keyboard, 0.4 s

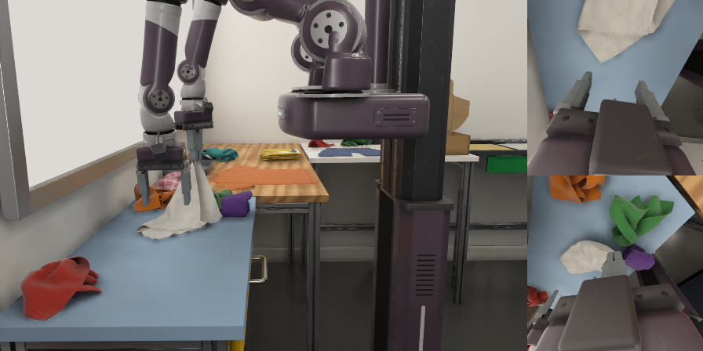R -189 177 1204, 1 100 0, 72 -1 70, 2. L -216 234 947, 1 99 14, 100 -1 0, 80. Base. Camera 1136, 0 19 98, 100 1 0

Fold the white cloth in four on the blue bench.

R> r3 w4 L> r1 w2
